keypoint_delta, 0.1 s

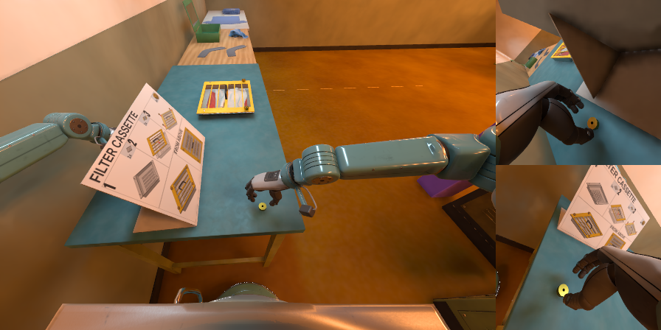R 46 459 246, 0 100 0, -93 -1 36, 43, tips 15 18 124, 24 76 126, 7 76 125. L -423 460 452, 0 100 0, -28 0 -96, 43, tips 15 -18 124, 24 -76 126, 6 -76 125. Base. Head 0 50. Camera 520, 0 77 64, 100 0 0

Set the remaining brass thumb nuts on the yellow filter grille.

R500506500491501503509501497t500505500i500494500m500495500 L500506500503501509497501491t500495500i500506500m500505500 E499500
